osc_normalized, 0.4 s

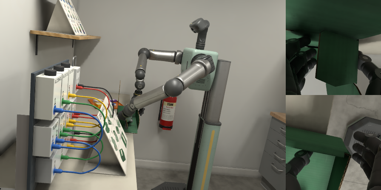R 444 -105 889, 4 -17 -98, -95 -30 2, 73, tips 0 -47 145, 23 44 147, 0 44 146, -23 44 147. L 543 82 884, 16 -82 -55, 98 21 -2, 68, tips 0 46 145, 23 -48 145, 0 -39 146, -23 -39 147. Base. Camera 579 1816 1451, -9 -97 -21, -99 6 13

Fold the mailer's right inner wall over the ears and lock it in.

[-0.001, -0.022, -0.004, -0.041, -0.020, 0.190, -0.10, 0.000, 0.010, -0.001, 0.000, 0.000, 0.000, 0.000, 0.000, 0.000, 0.000, -0.006, 0.000, 0.000, 0.002, 0.000, 0.000, 0.000, 0.000, -0.06, 0.000, 0.000, 0.000, 0.000, 0.000, 0.000, 0.000, 0.000, 0.000, 0.000, 0.000, 0.000, 0.000, 0.000, 0.000]
